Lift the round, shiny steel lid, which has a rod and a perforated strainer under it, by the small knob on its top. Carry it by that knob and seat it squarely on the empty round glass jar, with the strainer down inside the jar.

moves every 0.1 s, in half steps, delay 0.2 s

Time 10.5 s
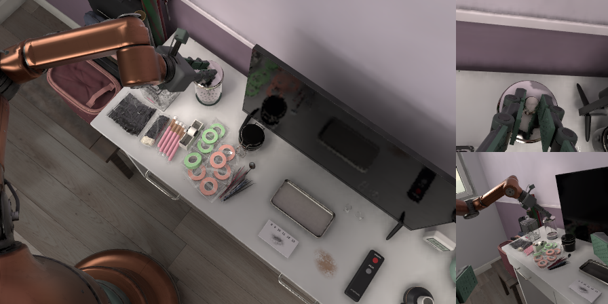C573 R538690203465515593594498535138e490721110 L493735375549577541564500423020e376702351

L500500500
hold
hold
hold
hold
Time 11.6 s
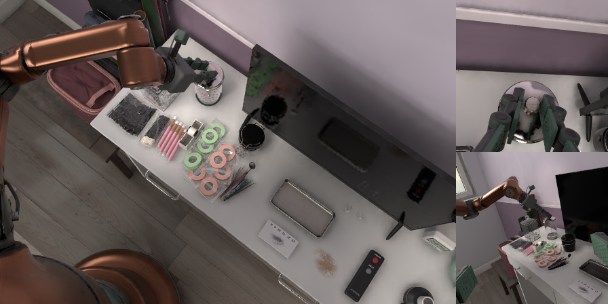C573 R538690203465515593594498535138e490721110 L493735375549577541564500423032e375702351

hold
L499498498
L494488494
L487474489
L476452481
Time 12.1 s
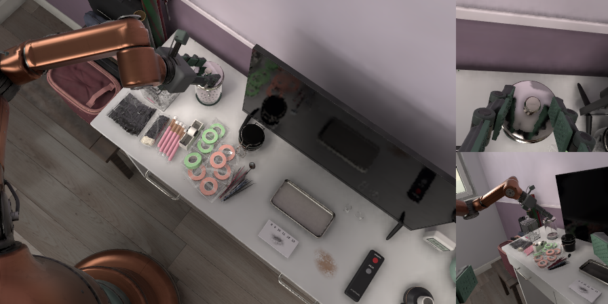C573 R538690203465515593594498535138e491721110 L493735375549577541564500423049e375702351

L467434473
L462420469
L460416465
L463424470
L470440475
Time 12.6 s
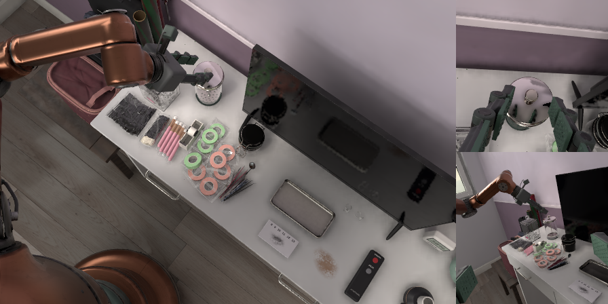C573 R538690203465515593594498535138e490721110 L487722370550577541564500423049e372698351

L480460484
hold
hold
hold
hold
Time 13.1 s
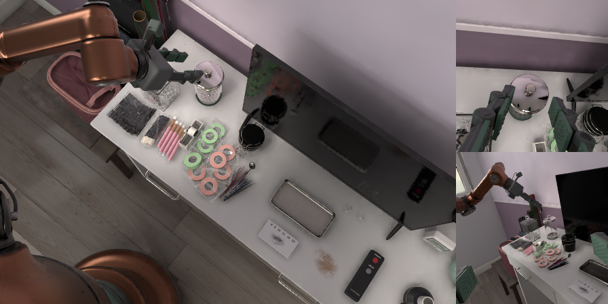C573 R538690203465515593594498535138e490721110 L483714367549577541564500423049e370695352

hold
hold
hold
hold
hold
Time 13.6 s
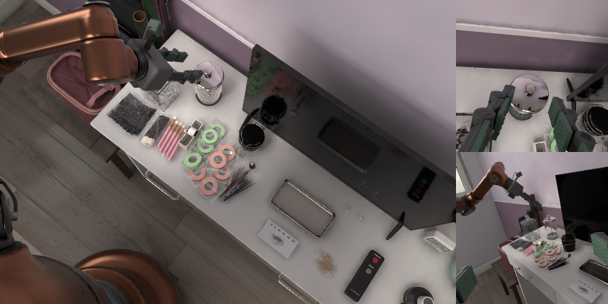C573 R538690203465515593594498535138e490721110 L483714367549577541564500423049e370695352

hold
hold
hold
hold
hold
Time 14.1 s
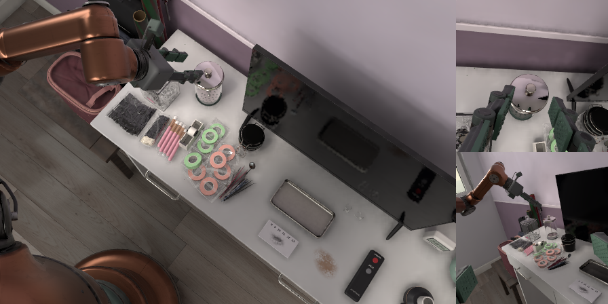C573 R538690203465515593594498535138e490721110 L483714367549577541564500423049e370695352

done
